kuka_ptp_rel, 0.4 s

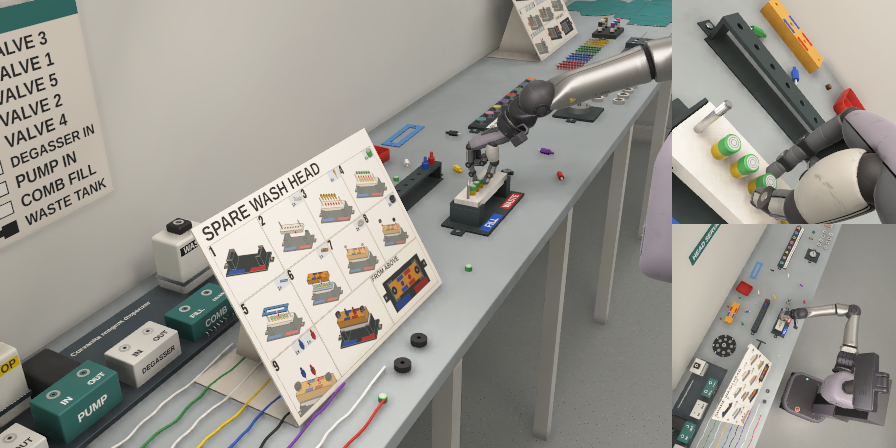R joints 153 76 11 109 73 36 -141, 496 -336 77, 3 1 -100, 100 -1 3, 3, tips 13 28 105, 13 50 106, 5 37 56, -8 35 50. Torso joints 771. Base. Camera -9 1015 711, 48 -75 -45, -86 -51 -5

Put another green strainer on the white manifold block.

PTP_REL {A1 -0.01, A2 0.04, A3 -0.04, A4 0.08, A5 -0.21, A6 -0.02, A7 0.17}
GRIP(9.8)
SET_thumb({thumb_x -0.1, thumb_y -6.3, thumb_z 0.1})
SET_index({index_x -0.9, index_y 6.4, index_z 0.1})
SET_ring({ring_x 0.0, ring_y 0.0, ring_z -1.4})
